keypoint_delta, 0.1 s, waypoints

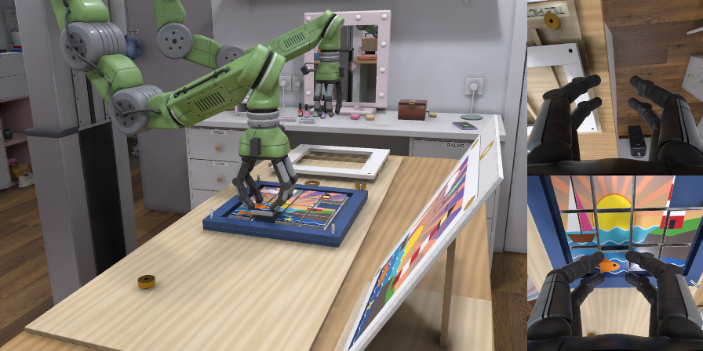R -5 339 953, 0 100 0, 93 0 -37, 28, tips 18 -22 146, 18 22 146, -18 22 146, -18 -24 146. L 194 275 1595, 0 100 0, 45 0 89, 39, tips 18 27 147, 18 -28 146, -18 -28 146, -18 28 147. Base. Camera 400, -1 29 96, 100 3 0

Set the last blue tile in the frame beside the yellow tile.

R501501500512500495486500505t500515494i500476490m500477490r500524491 L500500500503500505499500497t500501500i500499501m500500500r500500500 B500500500
